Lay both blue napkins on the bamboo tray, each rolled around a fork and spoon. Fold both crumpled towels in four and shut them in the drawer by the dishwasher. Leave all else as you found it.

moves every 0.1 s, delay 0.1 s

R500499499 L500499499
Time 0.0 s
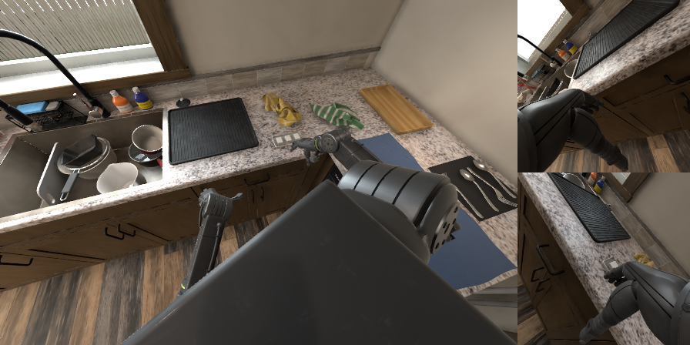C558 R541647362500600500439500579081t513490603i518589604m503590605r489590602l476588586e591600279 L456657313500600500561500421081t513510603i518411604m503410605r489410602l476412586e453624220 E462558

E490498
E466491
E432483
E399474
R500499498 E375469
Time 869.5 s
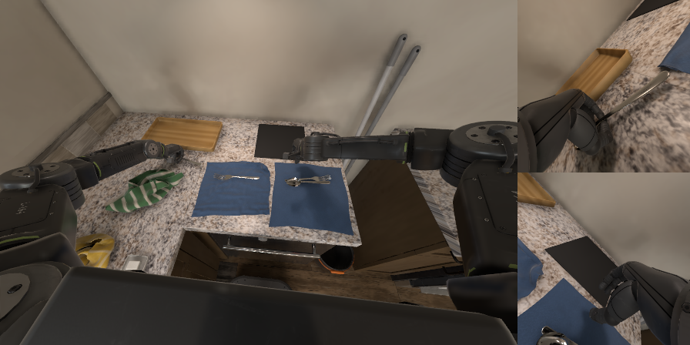C555 R533630361499600509500491600033t512516604i518562605m503562605r489563602l477564592e590554295 L406655378501600503473503404000t515466590i516457591m505462554r492465549l482466544e392574291 E506554

hold
Lt500498499i500501499m500500502r500500501l500500501
L501499498t500501500i500498500m500501504r500501504l500501503
L501500498500499500500t500506501i499492501m500501507r500502504l501502504
Lt500503501i499496501m500500503r500501505l500501505
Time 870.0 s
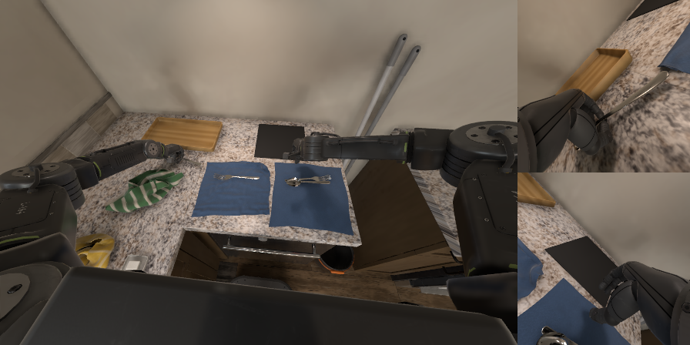C555 R533630361499600509500491600033t512516604i518562605m503562605r489563602l477564592e590554295 L406655378501600503473503404000t515466590i516455591m505463557r492466551l482466546e392574291 E506554

Lt500507500i499493500m500500502r500500504l500500503
Lt500503500i500497500m500500502r500500502l500500502
Lt500504500i500495500r500500501
Li500498500
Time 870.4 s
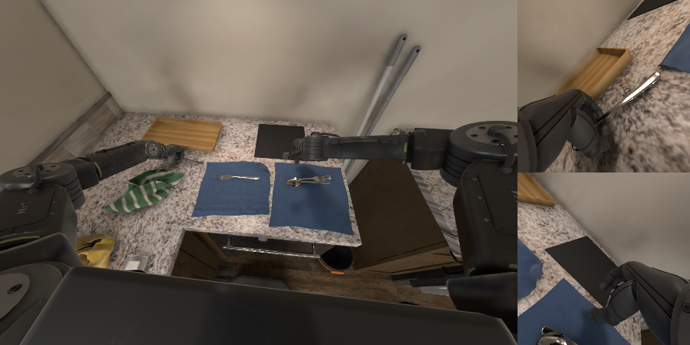C555 R533630361499600509500491600033t512516604i518562605m503562605r489563602l477564592e590554295 L406656378501600503474503403004t515472590i515448592m505463561r492466555l482467550e392574291 E506554

Lt500502500m500500501
L501498499
L501497499
L501496498
hold
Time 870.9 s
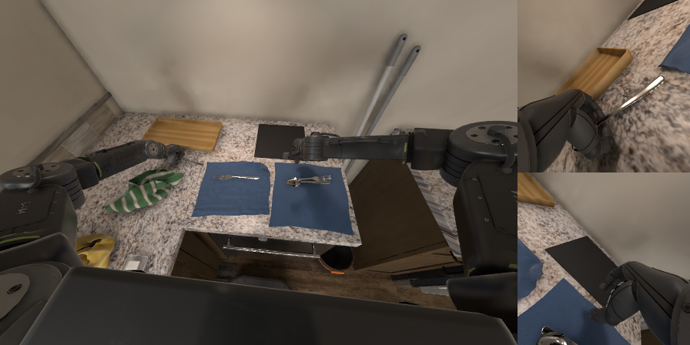C555 R533630361499600509500491600033t512516604i518562605m503562605r489563602l477564592e590554295 L406655378501600503474503403007t515474590i515446592m505463562r492466555l482467550e392574291 E506554

hold
L501498499
hold
hold
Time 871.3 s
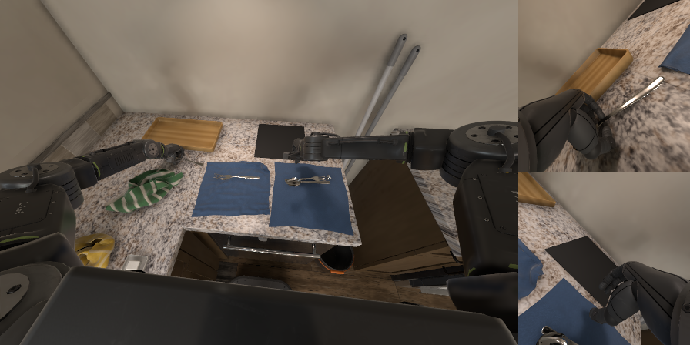C555 R533630361499600509500491600033t512516604i518562605m503562605r489563602l477564592e590554295 L406655378501600503474503403007t515474590i515446592m505463562r492466555l482467550e392574291 E506554

hold
L501499499
L501499500
L501499501
L502499502
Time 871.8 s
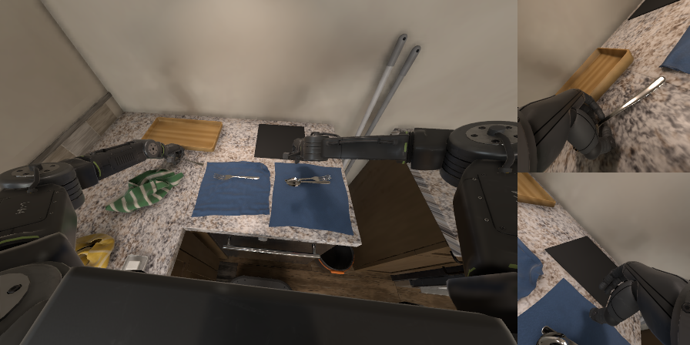C555 R533630361499600509500491600033t512516604i518562605m503562605r489563602l477564592e590554295 L406655379501600503474503403007t515474590i515446592m505463562r492466555l482467550e392574291 E506554

hold
hold
L501499499501500500500
hold
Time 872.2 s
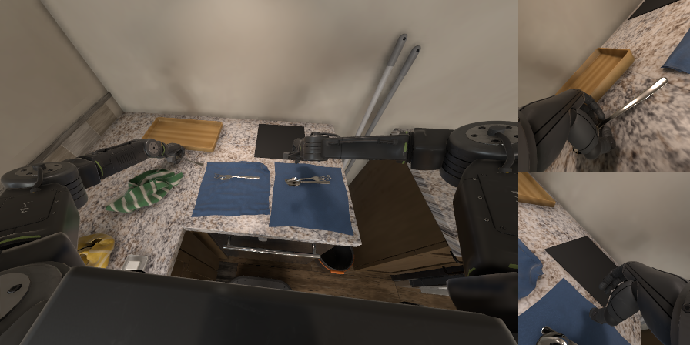C555 R533630361499600509500491600033t512516604i518562605m503562605r489563602l477564592e590554295 L406655379501600503474503403007t515474590i515446592m505463562r492466555l482467550e393574291 E506554

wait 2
Lt500499500i500501500
Lt500496499i500504499m500500499r500500499l500500499
Lt500498500i500502500m500500501r500500501l501500500
L501498498t500499500i500501500m500500501r500500501
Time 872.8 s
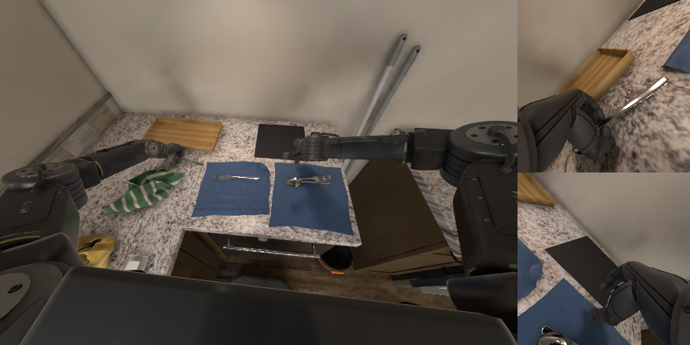C555 R533630361499600509500491600033t512516604i518562605m503562605r489563602l477564592e590554295 L406655379501600503474503403005t515473590i515447592m505463562r492466555l482467550e393575291 E506554

Lt500497499i500503499m500500498r500500499l500499499
Lt500502500i500501500m500499500r500499500l500499500
Lt500499500i500503499m500500499r500500499
Lt500500501i500500501m500500502r500500501l500500501
Lt500498500i500502500m500500501r500501500
Lt500499501r500500501
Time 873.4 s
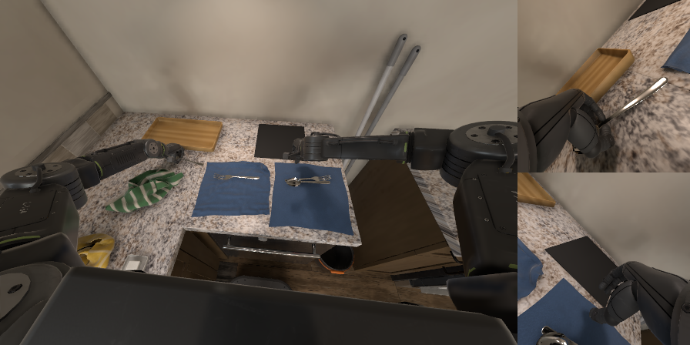C555 R533630361499600509500491600033t512516604i518562605m503562605r489563602l477564592e590554295 L406655379501600503474503403001t515471590i515451592m505463562r492466555l482467550e393575291 E506554

Lt500496500i501505500
hold
Lt500496500i501505500
Lt500499499i500501499r500500499
Lt500497498i500504497m500500498r500500498l500500498
Lm500500497r500500497
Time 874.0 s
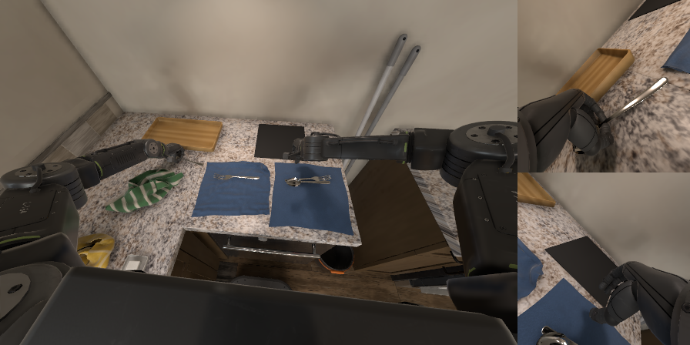C555 R533630361499600509500491600033t512516604i518562605m503562605r489563602l477564592e590554295 L406655379501600503474503403000t515469591i516454592m505463562r492466555l482467550e393575291 E506554

Lt501495498i501505498l501500498
Li501504498m500500497r500500498l501500498
Lr500500498
Li500503499m500500497r500500498l500500498
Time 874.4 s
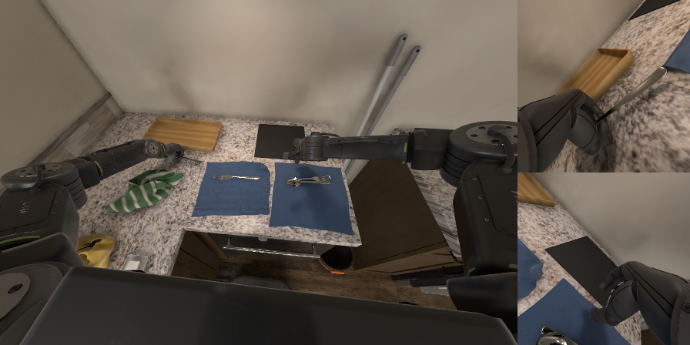C555 R533630361499600509500491600033t512516604i518562605m503562605r489563602l477564592e590554295 L406655379501600503474503403000t515466589i516457591m505463559r492466553l482467547e393575291 E506554

Lr500500498l500500498
Lm500500497r500500498
Lt500497499l500499498
Lr500499498
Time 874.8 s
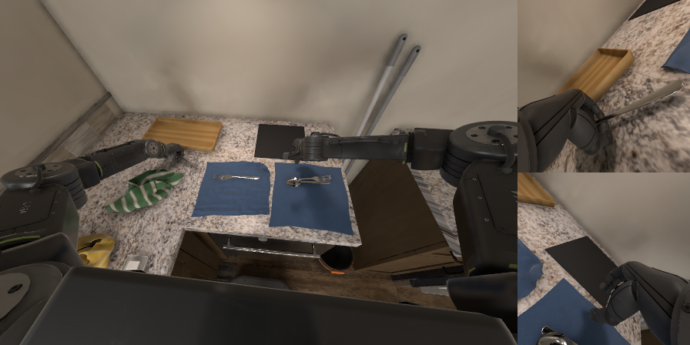C555 R533630361499600509500491600033t512516604i518562605m503562605r489563602l477564592e590554295 L406655379501600503474503403000t515466590i516457591m506463556r492466550l482467545e393575291 E506554

hold
Li501503498
Lr500499499
L501498498
L501496498t500496498
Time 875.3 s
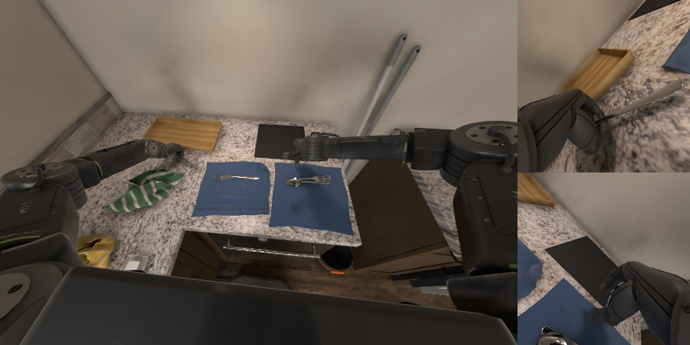C555 R533630361499600509500491600033t512516604i518562605m503562605r489563602l477564592e590554295 L406655379501600503474503403000t515466590i516457591m506463555r492465548l482466544e393575291 E506554

L501494498
L501493498
L502492498
L502492498
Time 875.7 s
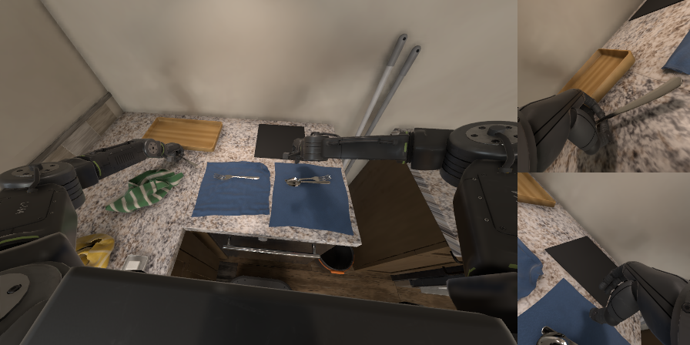C555 R533630361499600509500491600033t512516604i518562605m503562605r489563602l477564592e590554295 L405654379501600503474503403000t514466590i517457591m505463555r492465548l482466544e392574291 E506554

L502493498
L501494498499500500500
L501495498
L501495498
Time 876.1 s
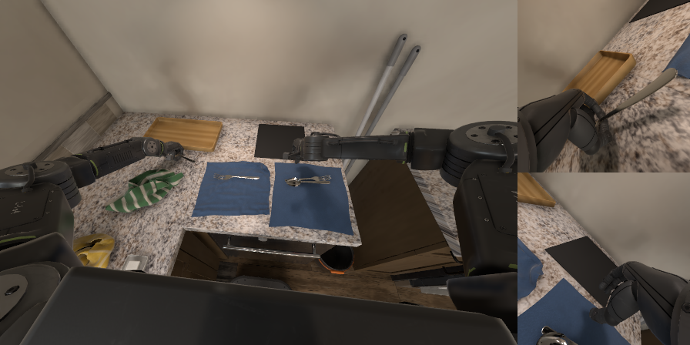C555 R533630361499600509500491600033t512516604i518562605m503562605r489563602l477564592e590554295 L406652379501600503474503403000t514466590i517457591m505463555r492465548l482466544e391573291 E506554

Lt501498499i500502499r500500501
Lm500500501l500500501
Lr500500502
Lm500500502
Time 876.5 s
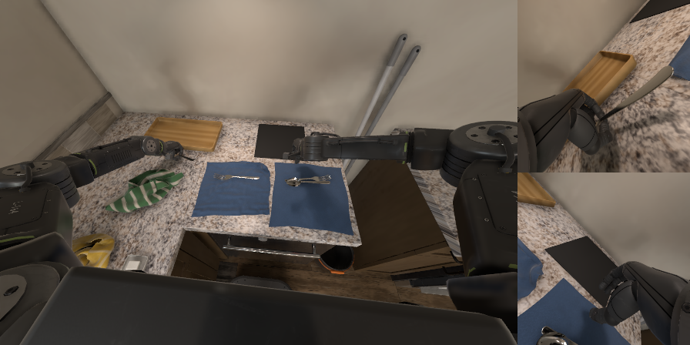C555 R533630361499600509500491600033t512516604i518562605m503562605r489563602l477564592e590554295 L406651379501600502474503403000t515466590i516457591m505463555r492465549l482466544e391572291 E506554

Ll500501501
hold
L503499500
L506500503501499500500
L511501506501497501500
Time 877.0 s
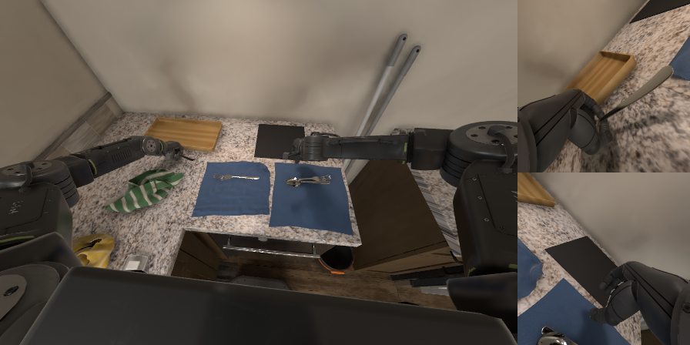C555 R533630361500600509500491600033t512516604i518562605m503562605r489563602l477564592e590554295 L406651379501600502474503403000t515466590i516457591m505463557r492465550l482467546e391572291 E506554

L516502509501496501500
L519501509500495501500
L521501507500496500500
L522500504500497500500
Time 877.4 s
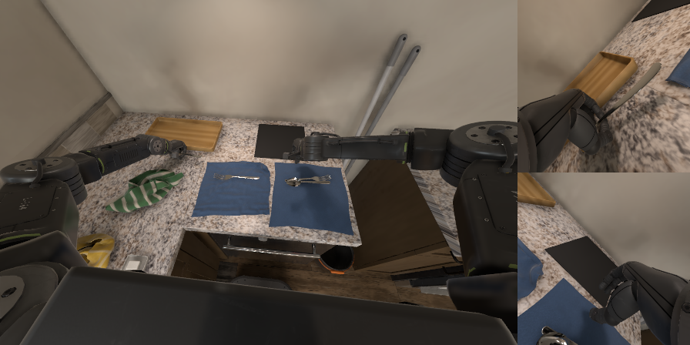C555 R533630361500600509500491600033t512516604i518562605m503562605r489563602l477564592e590554295 L410652382500600503478503403000t515466590i516457591m505463557r492465550l482467546e394572294 E506554

L523499500501498500500e508496509
L524498498501498500500
L525498497
L525499497500498500500
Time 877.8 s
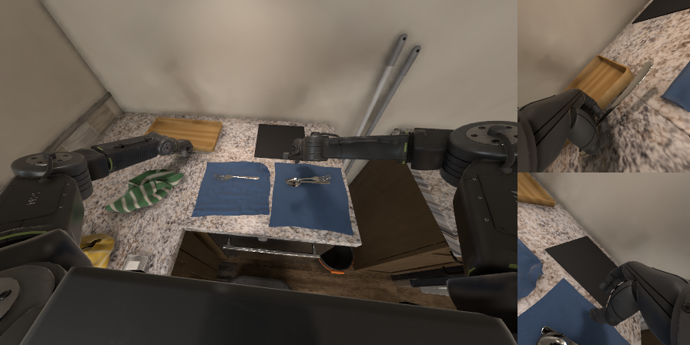C555 R533630361500600509500491600033t512516604i518562605m503562605r489563602l477564592e590554295 L417653383500600503481503402000t515466590i516457591m505463557r492465550l482467546e396571296 E506554

L525499497
L525499498500498500500
L524498498500498500500
L524499499500498500500
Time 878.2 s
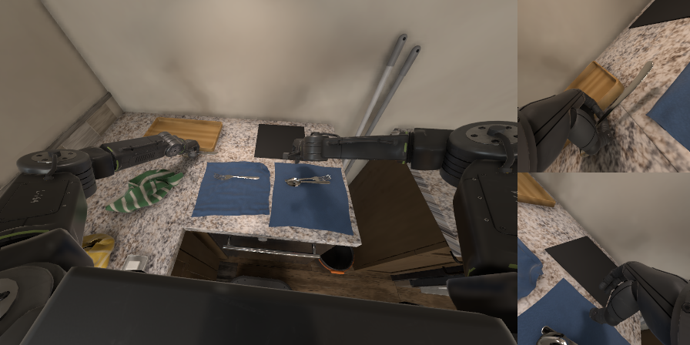C555 R533630361499600509500491600033t512516604i518562605m503562605r489563602l477564592e590554295 L425653383500600503483503402000t515466590i516457591m505463557r492465550l482467546e398572297 E506554

L524499499500497500500
L525499499
L525498499500498500500
L524498498
